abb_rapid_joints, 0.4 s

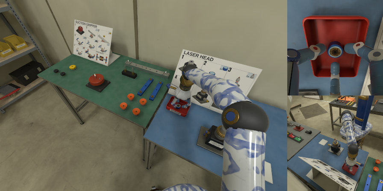R joints -32 54 28 63 -24 68 70, 476 426 36, 0 0 -100, 98 -21 0, 39, tips 0 -28 146, 24 14 146, -23 13 146. Torso joints 496. Base. Camera -8 210 668, 44 50 -75, 75 -66 0
MoveAbsJ [-31.6,54.1,27.8,63.1,-23.8,67.9,70.3], vmax, fine, tool0;
g_MoveTo 38.7;
Set_thumb [0.0,-27.6,146.3];
Set_index [24.1,13.8,146.1];
Set_middle [-23.1,13.3,146.2];
Set_torso [495.6];
Set_base [0.0,0.0,0.0];

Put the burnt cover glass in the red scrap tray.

MoveAbsJ [-32.2,49.4,28.5,56.7,-21.4,78.3,68.3], vmax, fine, tool0;
g_MoveTo 42.2;
Set_thumb [0.0,-29.0,146.3];
Set_index [25.7,14.8,146.1];
Set_middle [-24.6,14.3,146.2];
Set_base [0.0,-0.1,0.0];
